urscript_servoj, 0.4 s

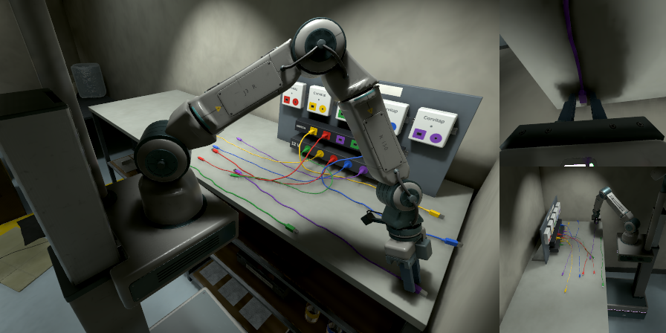R joints 35 51 -21 101 -9 13 55, 386 -496 19, -3 -42 -91, 100 -5 -1, 26. Torso joints 595. Base. Camera -162 -503 551, 60 62 -51, 72 -69 2
servoj([0.6079, 0.8979, -0.3679, 1.7542, -0.1613, 0.2259, 0.9680])
rq_move(195)
set_torso([0.595])
set_base([0.000, 0.000, 0.0000])

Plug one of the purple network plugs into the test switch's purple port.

servoj([0.6089, 0.9143, -0.3666, 1.7475, -0.1581, 0.2169, 0.9701])
set_base([0.000, 0.000, 0.0001])
